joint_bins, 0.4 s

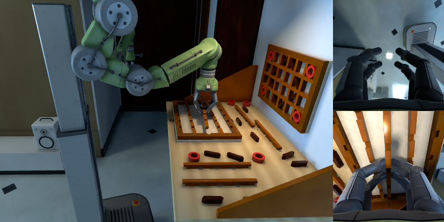R joints -5 -36 88 61 119 149 -34, 431 -163 55, 0 0 -100, -93 37 0, 7, tips 18 -11 146, 18 11 146, -18 11 146, -18 -11 146. L joints 67 -45 86 75 68 -156 80, 205 481 57, 1 0 -100, -18 -98 0, 30, tips 18 23 147, 18 -23 147, -18 -23 147, -18 23 147. Torso joints 838. Base. Camera 20 -927 445, 27 86 -43, 96 -29 1

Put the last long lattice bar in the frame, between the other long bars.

128 118 128 136 132 123 112 0 128 128 128 128 128 128 128 128 128 128 128 128 128 128 128 128 128 128 128 60 128 128 128 128 128 128 128 128 128 128 128 128 128 128 128 128
